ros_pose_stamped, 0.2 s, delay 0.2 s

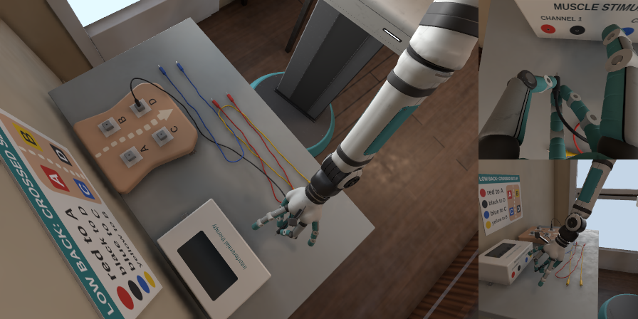R 675 251 66, 58 5 -81, -70 -48 -53, 6, tips 0 -18 146, 90 -29 145, 5 5 147, -7 4 146, -90 -29 144. Base. Camera 828 104 804, -29 -10 -95, -64 76 11
pose: {position: {x: 0.6745, y: 0.2514, z: 0.0657}, orientation: {x: -0.824, y: 0.478, z: -0.250, w: 0.175}}
gripper: {position: 0.0064}
thumb: {thumb_x: 0.0000, thumb_y: -0.0180, thumb_z: 0.1457}
index: {index_x: 0.0901, index_y: -0.0293, index_z: 0.1445}
middle: {middle_x: 0.0054, middle_y: 0.0049, middle_z: 0.1475}
ring: {ring_x: -0.0069, ring_y: 0.0044, ring_z: 0.1465}
little: {little_x: -0.0902, little_y: -0.0294, little_z: 0.1444}
base: {forward: 0.0000, left: 0.0000, turn_left: 0.000}

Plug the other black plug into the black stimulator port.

pose: {position: {x: 0.6944, y: 0.2417, z: 0.0607}, orientation: {x: -0.673, y: 0.589, z: -0.365, w: 0.259}}
gripper: {position: 0.0000}
thumb: {thumb_x: 0.0000, thumb_y: -0.0131, thumb_z: 0.1435}
index: {index_x: 0.0903, index_y: -0.0295, index_z: 0.1446}
middle: {middle_x: 0.0001, middle_y: -0.0002, middle_z: 0.1431}
ring: {ring_x: -0.0009, ring_y: 0.0007, ring_z: 0.1427}
little: {little_x: -0.0903, little_y: -0.0295, little_z: 0.1445}
